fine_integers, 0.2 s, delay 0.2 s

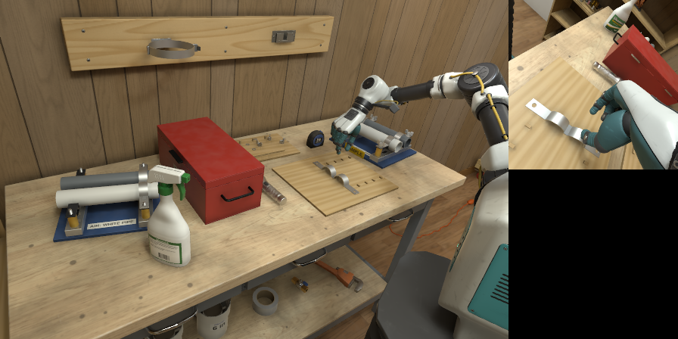R 473 -415 127, 1 -1 -100, 30 95 -1, 16, tips 15 25 124, 15 69 125, 7 43 74, -10 40 66, -21 39 60. Base. Camera 151 621 666, 46 -71 -53, -80 -59 8
47339,-41516,12748,4696,30903,-197,1613,1475,2489,12445,1512,6890,12528,667,4315,7379,-999,3982,6601,-2101,3885,5996,0,0,0

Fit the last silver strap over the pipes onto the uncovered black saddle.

48174,-41215,5519,5989,30909,15,1593,1465,2483,12442,1486,6899,12532,663,4326,7362,-1005,3982,6583,-2075,3874,6005,5,0,0
